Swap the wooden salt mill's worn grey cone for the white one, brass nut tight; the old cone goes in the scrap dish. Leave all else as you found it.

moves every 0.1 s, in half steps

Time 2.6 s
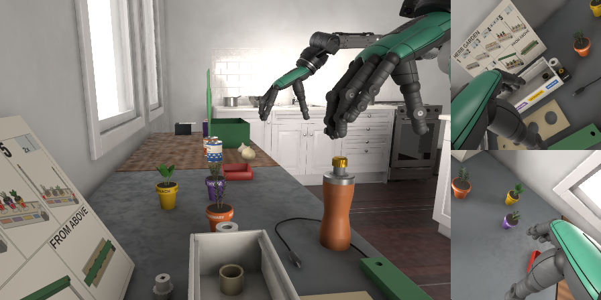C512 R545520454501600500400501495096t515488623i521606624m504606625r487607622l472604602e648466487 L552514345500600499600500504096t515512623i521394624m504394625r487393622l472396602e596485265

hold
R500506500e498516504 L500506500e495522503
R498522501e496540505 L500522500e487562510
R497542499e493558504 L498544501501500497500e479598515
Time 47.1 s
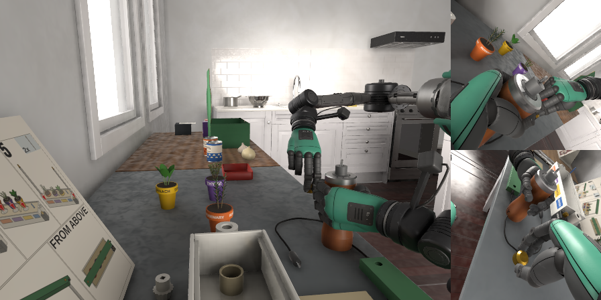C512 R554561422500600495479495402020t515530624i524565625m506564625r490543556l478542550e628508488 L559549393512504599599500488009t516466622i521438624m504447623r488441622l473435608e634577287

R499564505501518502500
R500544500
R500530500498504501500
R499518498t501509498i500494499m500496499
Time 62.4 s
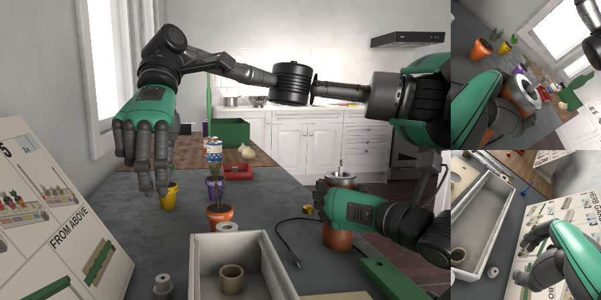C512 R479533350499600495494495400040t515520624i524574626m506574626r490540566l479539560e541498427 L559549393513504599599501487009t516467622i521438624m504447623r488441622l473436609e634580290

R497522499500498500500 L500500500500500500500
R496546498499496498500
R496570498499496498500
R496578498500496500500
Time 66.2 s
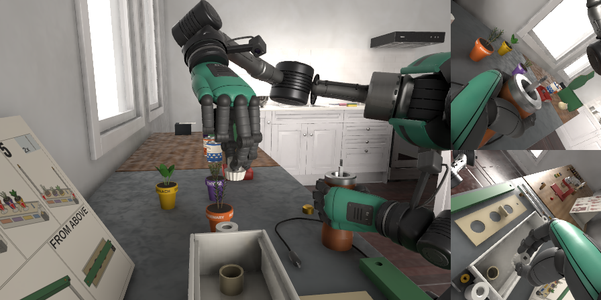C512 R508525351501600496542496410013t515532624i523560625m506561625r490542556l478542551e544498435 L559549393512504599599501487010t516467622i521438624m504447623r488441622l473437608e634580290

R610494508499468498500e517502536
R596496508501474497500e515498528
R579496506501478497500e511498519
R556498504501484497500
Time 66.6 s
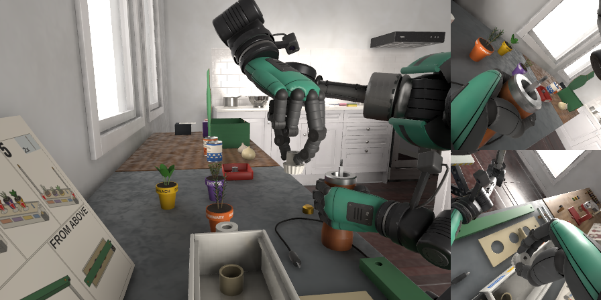C512 R526524352502600496557496418013t515532624i523560625m506561625r490543556l478542551e547498441 L559549393512504599599501487010t516467622i521438624m504447623r488441622l473437608e634580289

R539498502499488498500
R520502502t501509498i500496499m500495498
hold
hold
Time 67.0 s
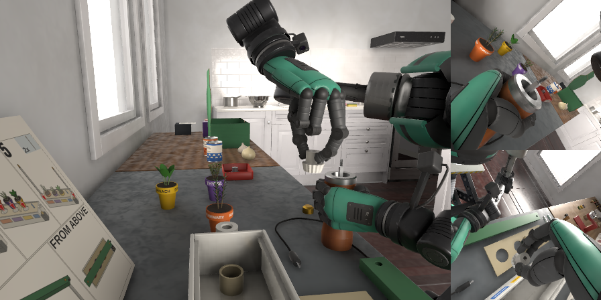C512 R533523353503600496563495423014t515532624i524560625m507561625r490543556l478542551e548498443 L559549393512504599599501487010t516467622i521438624m504447623r488441622l473437608e634579289

hold
L497500499
L494500494 B498500497
L489500490500498500500 B496500494
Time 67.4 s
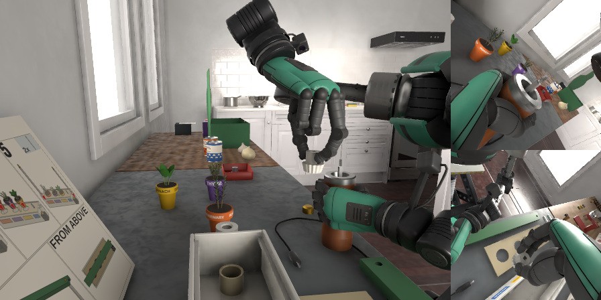C512 R533523353503600496563495422014t515532624i524560625m507561625r490543556l478542551e548498443 L559549393513504599599501487010t516467622i521438624m504447623r488441622l473437608e634579289

L483500484500496500500 B494500491
L479500480500494500500 B492500488
L475500473502494499500 B490500485
L471500471500492500500 B489500482
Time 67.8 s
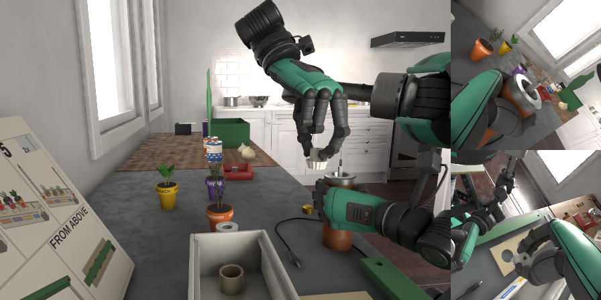C512 R537523358503600496560495420014t515532624i524560625m507561625r490543556l478542551e554498447 L559549393513504599599501487010t516467622i521438624m504447623r488441622l473437608e634579289

L469500468500492500500 B488500480
L465500465500492500500 B486501479
L463500462500490500500 B485501478
L462500460500490500500 B485500477
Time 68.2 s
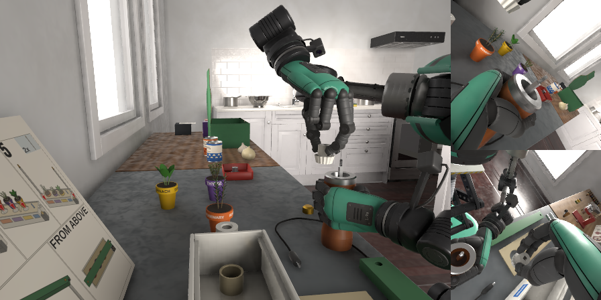C512 R542523366503600495555495416014t515532624i524560625m507561625r490543556l478542551e565498453 L559549393512504599599501488010t516467622i521438624m504447623r488441622l473437608e634578288

L462498460502490499500 B485500476
L461498463502490499500 B485500476
L461500463500490500500 B485501477
L465500465500492500500 B486500478
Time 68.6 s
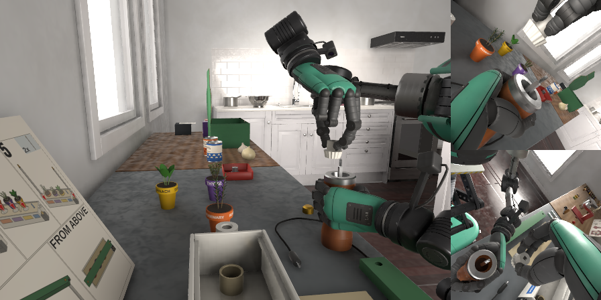C512 R549523375502600495549495413014t515532624i524560625m507561625r490543556l478542551e577498460 L559549393512504599599501488010t516467622i521438624m504447623r488441622l473437608e634577288

L466498467500492500500 B486500479
L471498471500492500500 B488500481
L473498474500492500500 B489501483
L479498477 B491500486
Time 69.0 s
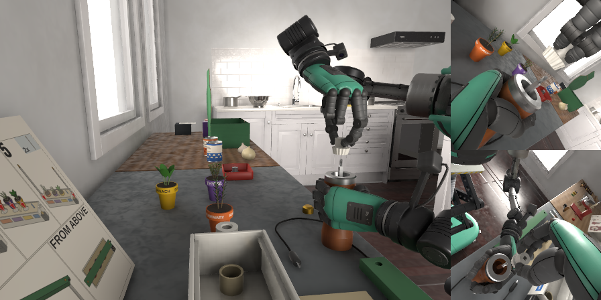C512 R555523382502600495544495410014t515532624i524560625m507561625r490543556l478542551e588498465 L559549393512504599599501488010t516467622i521438624m504447623r488441622l473437608e634576287

L481498481502496499500 B493500489
L487500487 B495500492
L491500494500498500500 B497500495
hold
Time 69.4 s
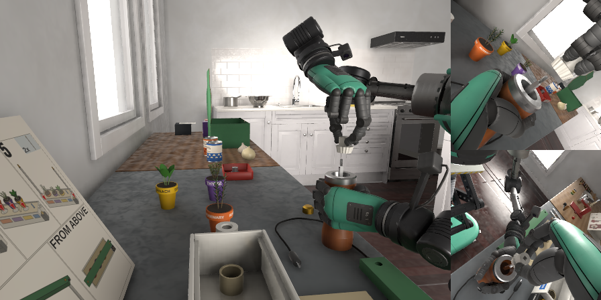C512 R557523384502600495542495410014t515532624i524560625m507561625r490543556l478542551e593498467 L559549393513504599599501487010t516467622i521438624m504447623r488441622l473437608e634576287

hold
hold
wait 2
R500500500
R497502499503502501500
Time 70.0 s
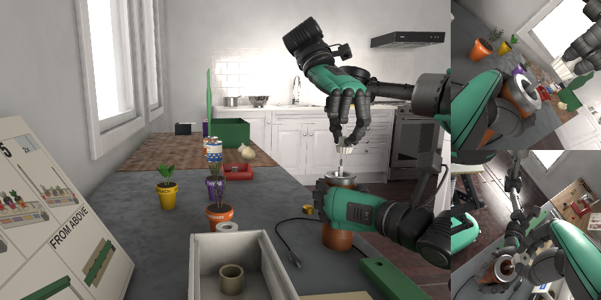C512 R557523384502600495542495410014t515532624i524560625m507561625r490543556l478542551e593498467 L559549393513504599599501487010t516467622i521438624m504447623r488441622l473437608e634576287

R495506499
R496508500503502501500
R498510501
R500510500
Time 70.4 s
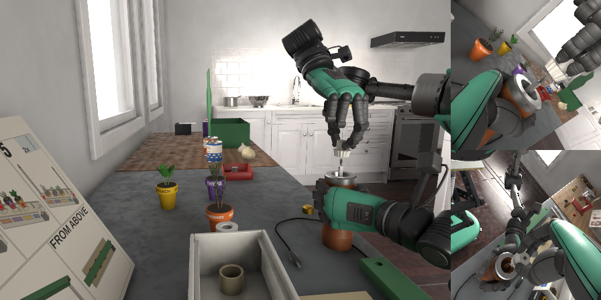C512 R556525384502600497541497409014t515532624i524560625m507561625r490543556l478542551e593499467 L559549393513504599599501487010t516467622i521438624m504447623r488441622l473437608e634576287

R502510499
R500510500
R500510500
R500512500
